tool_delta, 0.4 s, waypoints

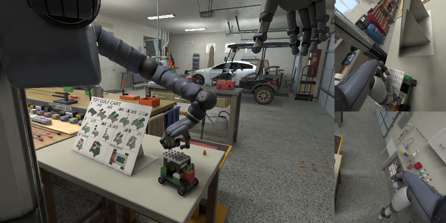R 218 -27 399, 0 100 0, 92 0 40, 96, tips 15 -12 123, 21 106 124, 4 106 125, -13 107 122, -28 104 102. L 35 326 676, 1 100 0, 99 -1 11, 18, tips 17 -23 107, 17 -70 107, 6 -43 74, -10 -41 66, -22 -39 60. Base. Camera 458, 0 25 97, 100 -1 0

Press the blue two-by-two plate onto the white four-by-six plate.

R501500500 L550515482501500446501t500500500i500500501m500499499r500500500l501500499 B500500500
